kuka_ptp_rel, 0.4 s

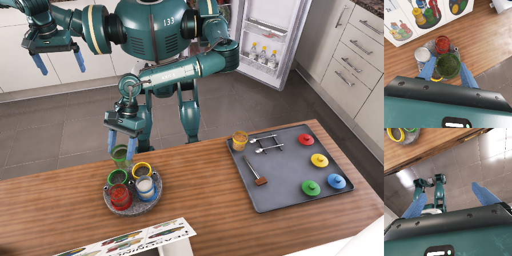R joints -4 120 34 123 -49 95 -135, 298 -292 330, 0 0 -100, 0 -100 0, 110. L joints 97 2 -96 80 73 -65 53, 540 -122 179, 46 -27 -85, -51 -86 0, 56. Torso joints 361. Base. Camera 1024 58 785, -68 6 -73, 10 99 -2

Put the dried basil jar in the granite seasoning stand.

R: PTP_REL {A1 0.12, A2 0.00, A3 0.04, A4 -0.13, A5 0.10, A6 0.18, A7 -0.07}
L: PTP_REL {A1 -3.71, A2 -5.94, A3 -2.33, A4 -6.37, A5 -2.38, A6 4.06, A7 -1.53}
L: GRIP(45.9)
SET_torso({t1 -1.1})
